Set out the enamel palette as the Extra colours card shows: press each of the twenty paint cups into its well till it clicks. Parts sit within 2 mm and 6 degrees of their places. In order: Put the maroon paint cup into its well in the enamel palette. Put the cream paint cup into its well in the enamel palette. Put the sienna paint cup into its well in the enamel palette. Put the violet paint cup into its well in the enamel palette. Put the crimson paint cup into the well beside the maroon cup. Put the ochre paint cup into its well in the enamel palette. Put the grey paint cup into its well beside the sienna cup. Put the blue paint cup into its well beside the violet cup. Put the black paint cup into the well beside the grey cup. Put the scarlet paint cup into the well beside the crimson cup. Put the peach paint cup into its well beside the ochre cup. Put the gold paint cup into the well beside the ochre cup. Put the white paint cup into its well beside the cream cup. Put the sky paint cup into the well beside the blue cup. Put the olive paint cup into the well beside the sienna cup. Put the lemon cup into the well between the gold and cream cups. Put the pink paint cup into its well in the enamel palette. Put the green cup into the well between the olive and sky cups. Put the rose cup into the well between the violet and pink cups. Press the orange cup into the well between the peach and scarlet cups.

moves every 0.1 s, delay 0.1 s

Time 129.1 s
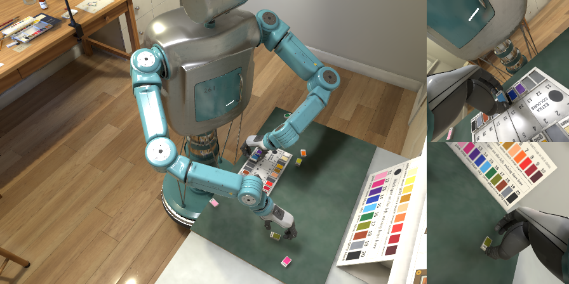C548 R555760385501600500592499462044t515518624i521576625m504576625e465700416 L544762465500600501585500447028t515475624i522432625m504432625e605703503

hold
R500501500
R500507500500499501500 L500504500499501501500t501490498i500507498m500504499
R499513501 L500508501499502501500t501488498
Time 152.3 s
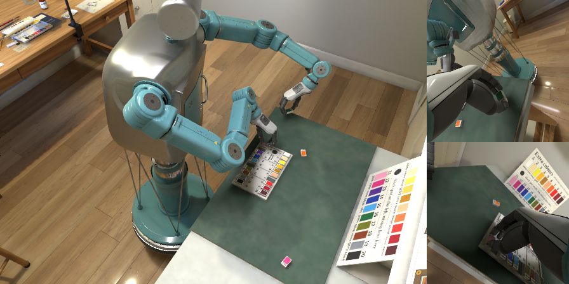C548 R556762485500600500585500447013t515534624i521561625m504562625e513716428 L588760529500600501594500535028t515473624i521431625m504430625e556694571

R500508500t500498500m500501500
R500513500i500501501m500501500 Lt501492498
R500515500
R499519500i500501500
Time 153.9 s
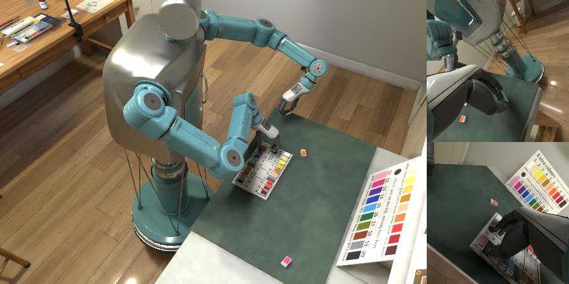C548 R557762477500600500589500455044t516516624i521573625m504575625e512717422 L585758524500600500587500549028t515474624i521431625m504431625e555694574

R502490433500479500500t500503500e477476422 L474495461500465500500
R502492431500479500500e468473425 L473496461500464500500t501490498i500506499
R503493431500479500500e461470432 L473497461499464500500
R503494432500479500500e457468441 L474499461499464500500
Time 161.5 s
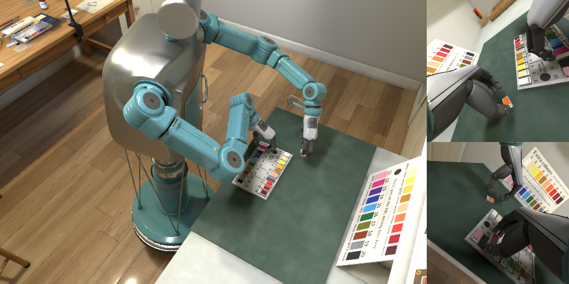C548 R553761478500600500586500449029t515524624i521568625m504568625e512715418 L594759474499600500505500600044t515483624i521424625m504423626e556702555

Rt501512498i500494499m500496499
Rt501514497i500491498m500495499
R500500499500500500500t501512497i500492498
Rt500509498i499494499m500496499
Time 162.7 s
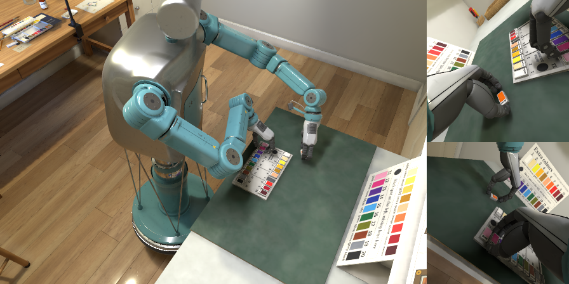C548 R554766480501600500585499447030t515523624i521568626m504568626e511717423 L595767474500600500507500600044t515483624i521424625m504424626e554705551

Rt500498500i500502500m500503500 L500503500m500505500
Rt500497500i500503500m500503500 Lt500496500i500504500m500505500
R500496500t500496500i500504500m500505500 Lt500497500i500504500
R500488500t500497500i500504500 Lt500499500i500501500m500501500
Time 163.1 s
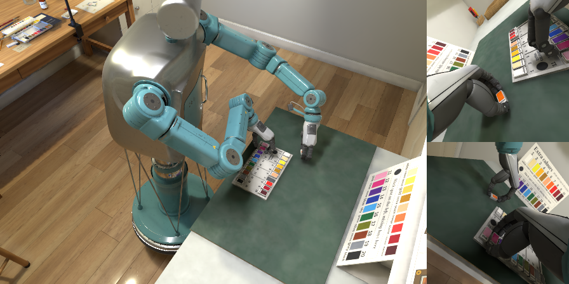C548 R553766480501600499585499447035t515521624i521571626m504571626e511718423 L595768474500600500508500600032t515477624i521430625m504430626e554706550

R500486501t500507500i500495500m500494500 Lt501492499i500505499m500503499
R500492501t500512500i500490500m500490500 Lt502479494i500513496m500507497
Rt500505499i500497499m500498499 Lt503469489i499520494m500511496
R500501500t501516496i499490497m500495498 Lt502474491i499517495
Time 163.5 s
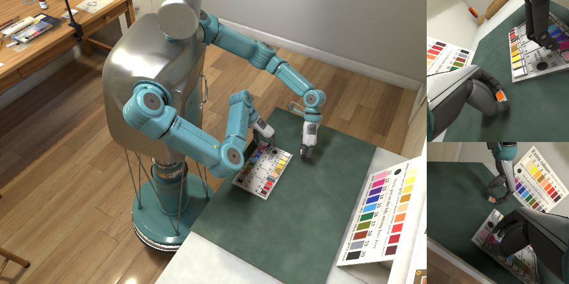C548 R553762480501600500585499447024t515527624i521566626m504566626e512716423 L595768474500600500508500600027t516474624i521432625m504432625e554706550

R500502500t500502500i500496500m500496500 L500499500t502476492
R500502500i500498501m500496501 L500497500t501479494i500515496m500509498
R500504500t500498502i500500502m500497501 L500494500t501483495i500512497m500507498
R500510500t501512497i500493498m500496498 L500492500t500487497i500509498m500505499
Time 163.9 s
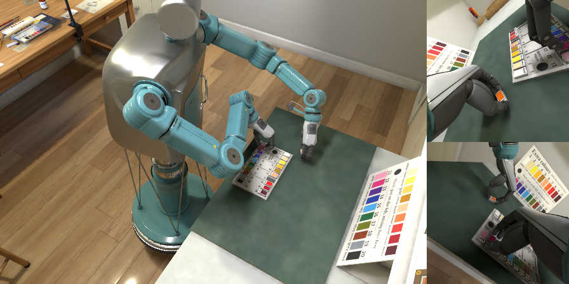C548 R554763480501600500585499447017t515531624i521563625m504563626e512717423 L595767474500600500507500600026t515474624i521432625m504432625e554706551

R500513499t500500501i500499500m500499500e499502499 L500490500t500491498i499506499m500504499
R499515499t500501500 L500490500t500494499i500505499m500503499
R499517499t501500500 L501491500t500496499i500503499m500502499
R499517499 L502492500t500497499i500502499
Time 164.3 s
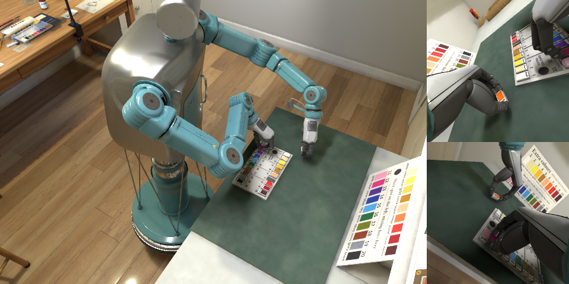C548 R554765480502600500585498447015t515531624i521561625m504561624e512717423 L594763474500600500508500600028t515475624i521432625m504432625e555704552

R499507499t501496500i500506500m500507502 L502494500
R499487499t501495500i500507500m501508502 L502496500t500494499i500503500
R499476499t501494500i500508500m501509502 L501497500t501489498i500506499m501504499
R499479500t500497500i500503500m500503500 Lt501482495i500511497m501506498
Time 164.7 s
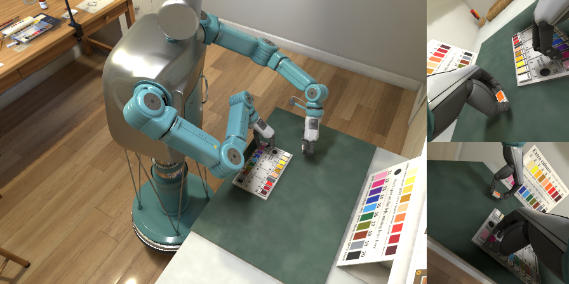C548 R554761480501600500585499447024t515528624i521566625m504567626e512717423 L595761474500600500507500600028t515476624i521432625m504432625e555703553

Rt500500501i500499500m500499500 Lt501482495
R500499500t500501500 Lt501484496
Rm500498500 Lt501486497i499509498
R500499499t500498500i500502501m500502500 L499500499t501487497i499508498
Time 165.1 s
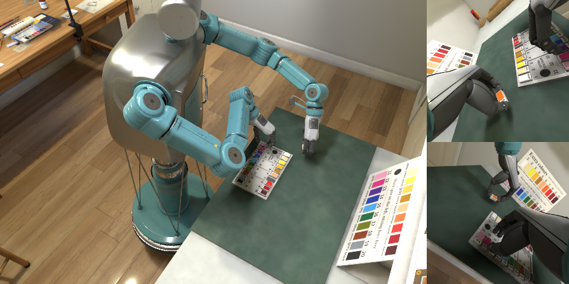C548 R553758480501600500585499447025t515527625i521567625m504567626e513715423 L595760474500600500507500600027t515474624i522433625m505432625e556703553

R498496492500498501500t500492500i500508500m500508500e501495490 L496498496500497500500
R495491483500496501500t500490500i500509500m500509500e500493479 L492497492500493500500t501489498i500507499m500505499e501497507
R491485465500493501500e494491459 L484496485500486500500i500506499
R486482449500491501500e486488441 L475496478500479500500t501490498m500504499
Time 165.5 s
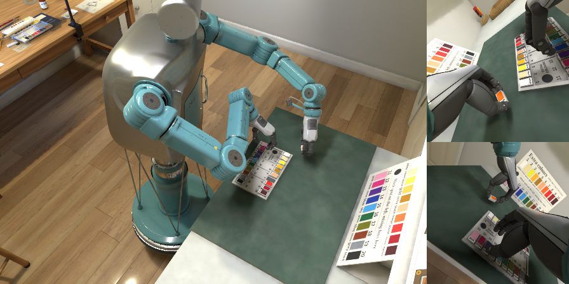C548 R552755475500600500587500450040t515520624i521574625m504574626e513714419 L592759472500600501500499600027t515475624i521433625m505432625e556702554

R482481438500489500500e476483429 L469497473500475500500t501492498i500505499
R481483435500488500500e466479427 L467499471500473500500t501494499i500503499m500503499
R481485435500487501500e456474428 L468500471499473501500t501496499i500502499m500502499
R481487435500487501500e445470433 L468501471499473500500
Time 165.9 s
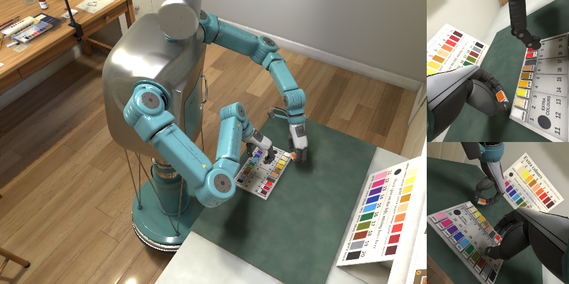C548 R544748449500600500594500465044t515517624i521576625m504576626e503707391 L579758461500600501465499594028t515475624i521432625m505432625e555703554

R481490435500488501500e434466439 L469502471499472500500
R481491435500488500500e426462449 L469503470500472500500t500492498i499505499m500503499
R482494436500488500500e422460461 L470505471500473500500t500487497i499507498m500504499
R483497439500489500500 L471507473500475500500t501484496i499510498m500506499
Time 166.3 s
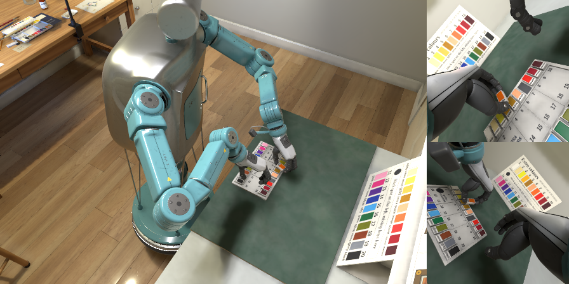C548 R536743423500600500599500483044t515517624i521576625m504576626e476693366 L566759449499600500432499573028t516475624i521432625m504432625e551710543

R487500453500491500500 L478507480500481499500t501484496m500506498
R491503469500494500500 L485506488500488499500
R496503485 L494504495500494500500t501486497i500508498m500505498
L498502498t501488497i500507498
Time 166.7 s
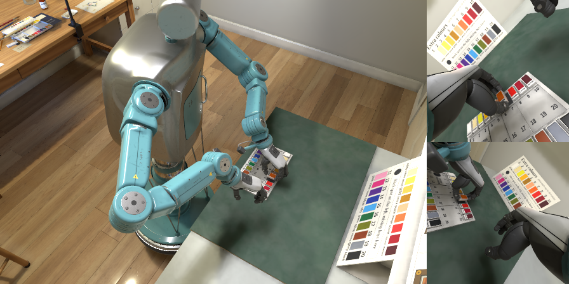C548 R530744405500600500600500495044t515517624i521576625m504576626e452681360 L558762441500600500416500554027t515475624i521433625m504433625e544716529

Lt501490498i500506498m500504499
L500500500500500500500t501491498i500505499m500503499
L500500500t500492498
L501502500i500505499
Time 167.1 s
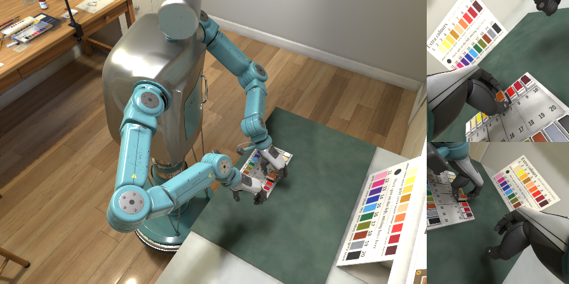C548 R530744405500600500600500495044t515517624i521576625m504576626e451681360 L557762441500600500416500554028t516475624i521432625m504432625e544716528

L501506499t500492499
L501508499
L501508499t500490498
L500507500t500494499i500503500m500502500
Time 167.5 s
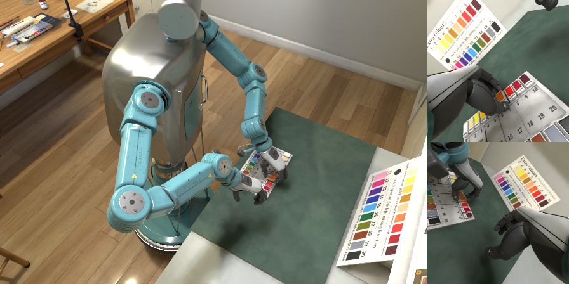C548 R530744405500600500600500495044t515517624i521576625m504576626e451681360 L558765441500600500416500554028t515475624i521433625m504432625e543717528

L500505500t500499500i500501500m500501500
Lt500501500i500499500m500499500
L500502500501500500500t500502500i500498500m500498500
Lt500502500i500497500m500497500
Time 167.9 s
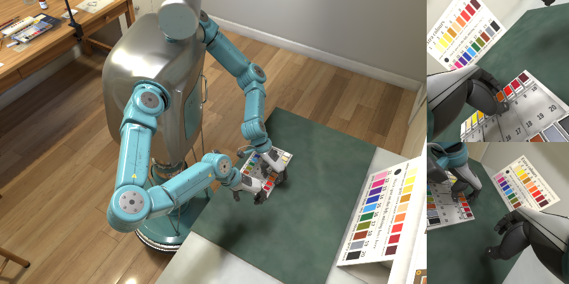C548 R530744405500600500600500495044t515517624i521576625m504576626e451681360 L558766441500600500416500554030t515477625i521432625m504432625e542717528

Lt500502499i500496500m500496500
L500497501t501503499i500494500m500495500
L501489501i500494500m500495500
L501485500t500494500i500505500m500504500
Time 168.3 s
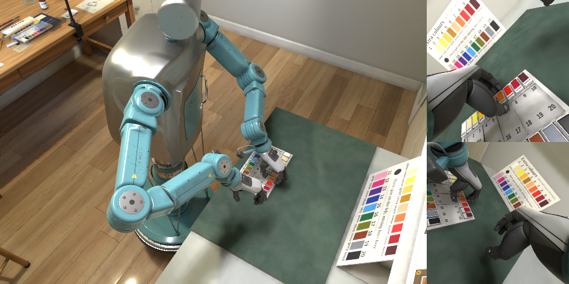C548 R530744405500600500600500495044t515517624i521576625m504576626e451681360 L558765441500600501416499554037t515479624i521428625m504428625e542717528

Lt500489501i500511500m500511500
L499499499500500500500t500489501i500511500
L500502499t501493499i500504499m500503499
L500502500t500499500i500501500m500501500
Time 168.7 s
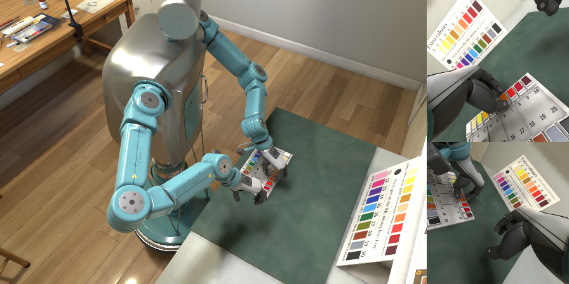C548 R530744405500600500600500495044t515517624i521576625m504576626e451681360 L558762441500600500416500554019t515470625i521437625m504436625e543716528

L500502500t500496499i500503500m500502500
L500504500t501483495i499512497m500508498
L500509500t499500500i500501500m500501500
L500513500t500495499i500504499m500502499
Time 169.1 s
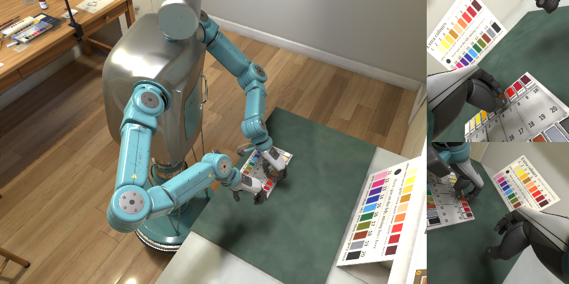C548 R530744405500600500600500495044t515517624i521576625m504576626e451681360 L558763441500600500416500554010t516465623i521440625m504439625e543716528

L500514501t499509503i501494502m500497502
L499516502t499510503i501494502m500496503
L499516502t499512503i501493502m500495503
L499507502t499518503i500487502m500489503
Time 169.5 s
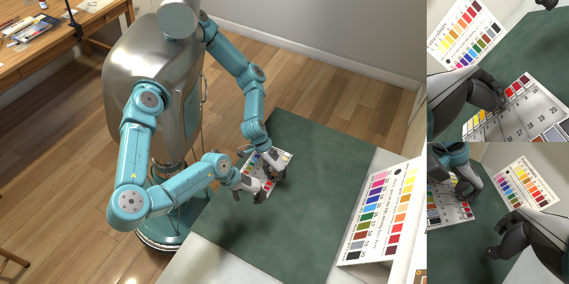C548 R530744405500600500600500495044t515517624i521576625m504576626e451681360 L558764440501600499416501554003t516460622i521443624m504442623e542717528

L499487502t499521503i500485502m500487503e506493500
L500476501t499522503i500485502m500486503e509489500
L501480500t500507501i500497501m500496501
L500493501t500496500i500503500m500502500
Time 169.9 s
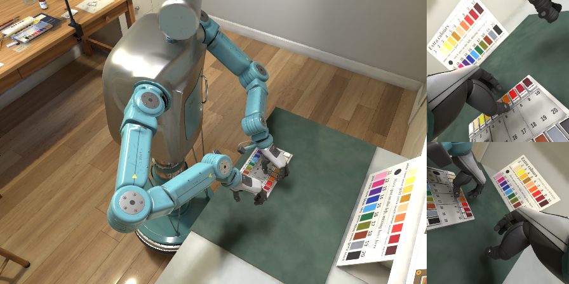C548 R530744405500600500600500495044t515517624i521576625m504576626e451681360 L558760441500600500416500554034t515479625i521429626m504430626e544715527

Lt500492499i500506499m500505499
Lt500493499
L500499500t500499499i500499499m500499499
R500500500 L503494502t500507500i500492500m500492500
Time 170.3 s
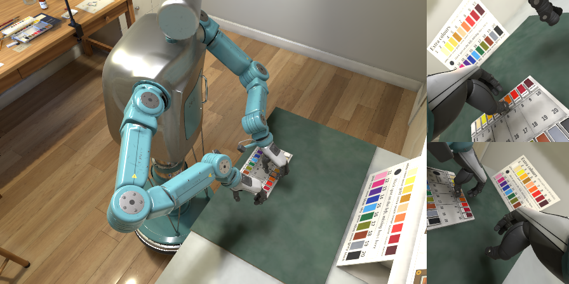C548 R530744405500600500600500495044t515517624i521576625m504576626e451681360 L558758441500600500416500554026t515474624i521433625m504433626e545714527

L508488506t500509500i500491500m500491500
L516478513i500493500
L523469519
L527464523
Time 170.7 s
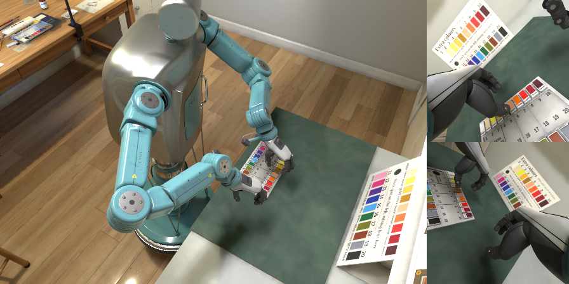C548 R530744405500600500600500495044t515517624i521576625m504576626e451681360 L563751445500600500416500553042t515482624i521425625m504424626e547712530

L529464524
L528466523500500500500e515481521
L527470522e513481520
L521478517
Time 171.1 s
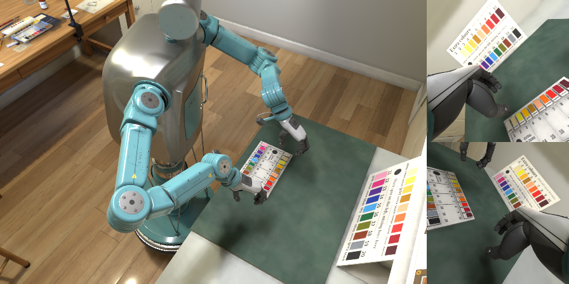C548 R530744405500600500600500495044t515517624i521576625m504576626e451681360 L574736454500600500416500554044t515483624i521424625m504424626e554705538

L513487511
L506495505
hold
hold
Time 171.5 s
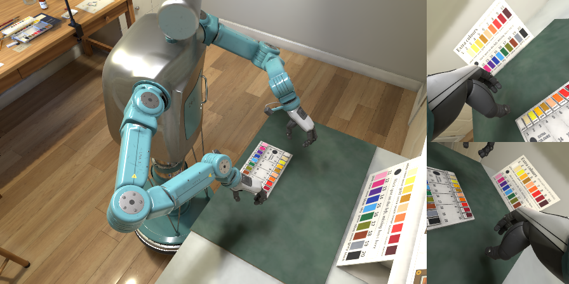C548 R530744405500600500600500495044t515517624i521576625m504576626e451681360 L579731458500600500416500554044t515483624i521424625m504424626e556701543

L500500500
hold
hold
hold
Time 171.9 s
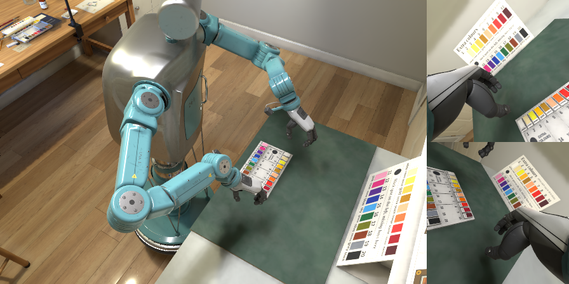C548 R530744405500600500600500495044t515517624i521576625m504576626e451681360 L579731458500600500416500554044t515483624i521424625m504424626e556701543

hold
hold
hold
hold
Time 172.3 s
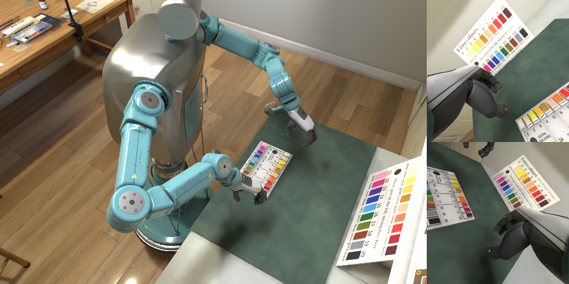C548 R530744405500600500600500495044t515517624i521576625m504576626e451681360 L579731458500600500416500554044t515483624i521424625m504424626e556701543

done
